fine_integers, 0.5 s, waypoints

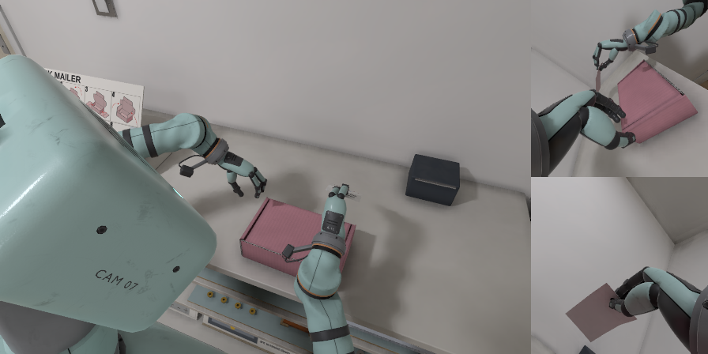R 557 -123 174, 95 -3 -30, 30 -1 96, 0, tips 13 37 104, 17 44 105, 5 44 105. L 540 93 118, 3 -17 -98, -19 97 -18, 28, tips 13 -19 105, 18 -60 106, 4 -60 105. Base. Camera 20 -184 691, 68 30 -67, 38 -92 -3
55701,-12277,17433,14441,14024,10335,0,1317,3652,10367,1680,4447,10466,451,4368,10507,53999,9261,11781,-2970,31004,-2762,2839,1304,-1906,10460,1752,-5975,10584,355,-6035,10493,0,0,0

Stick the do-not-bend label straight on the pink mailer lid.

48627,-4699,16819,13801,13368,10775,0,1423,5172,9726,1692,3366,10009,366,3721,10122,53984,9158,11759,-2973,31004,-2748,2828,1312,-1872,10465,1752,-5995,10588,357,-6064,10508,-49,5,-1
